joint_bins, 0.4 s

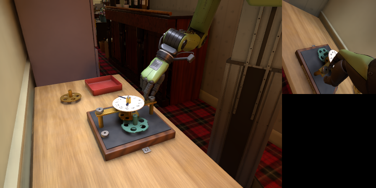R joints -22 20 126 -67 9, 358 -265 108, 0 -22 -98, 100 0 0, 13, tips 15 27 124, 15 66 125, 6 45 63, -10 43 56. Torso joints 818. Base. Camera 869 114 430, -69 -57 -44, -64 77 1

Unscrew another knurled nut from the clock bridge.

127 129 130 122 185 111 128 116 128 128 140 128 128 128 134 128 126 134 128 128 128 128
